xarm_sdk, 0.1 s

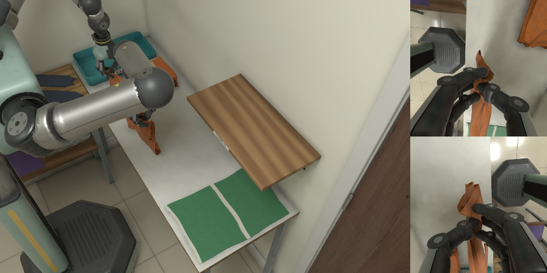R 413 -114 1046, -1 -1 -100, -100 0 1, 0, tips 0 -8 144, 23 0 144, 0 10 148, -23 -2 145. L 414 184 1043, -1 -1 -100, 100 2 -1, 3, tips 0 7 144, 23 4 144, 0 -13 147, -23 -2 145. Base. Camera 105 -1028 2130, 33 53 -78, 85 -52 1
right.set_servo_cartesian([413.0, -114.0, 1046.3, 179.6, -0.4, -90.0])
right.set_gripper_position(3)
right.move_thumb(0.0, -8.0, 144.4)
right.move_index(23.0, 0.0, 144.3)
right.move_middle(0.0, 10.1, 147.5)
right.move_ring(-23.0, -1.6, 144.9)
left.set_servo_cartesian([414.0, 183.7, 1043.5, -179.3, 0.7, 90.9])
left.set_gripper_position(17)
left.move_thumb(0.0, 7.3, 144.4)
left.move_index(23.0, 4.1, 144.1)
left.move_middle(0.0, -12.9, 146.7)
left.move_ring(-23.0, -2.3, 145.2)
base.move(0.0, 0.0, 0.0)

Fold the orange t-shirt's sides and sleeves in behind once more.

right.set_servo_cartesian([426.3, -114.5, 1034.4, 180.3, -0.4, -90.0])
right.set_gripper_position(0)
right.move_thumb(0.0, 1.4, 139.2)
right.move_index(23.0, -0.6, 144.0)
right.move_middle(0.0, 0.8, 144.0)
right.move_ring(-23.0, -4.0, 143.7)
left.set_servo_cartesian([427.0, 183.5, 1031.5, -180.1, 0.7, 90.9])
left.set_gripper_position(0)
left.move_thumb(0.0, -1.5, 140.2)
left.move_index(23.0, 4.7, 143.8)
left.move_middle(0.0, -6.0, 144.4)
left.move_ring(-23.0, 0.6, 143.9)
base.move(0.0, 0.1, 0.0)
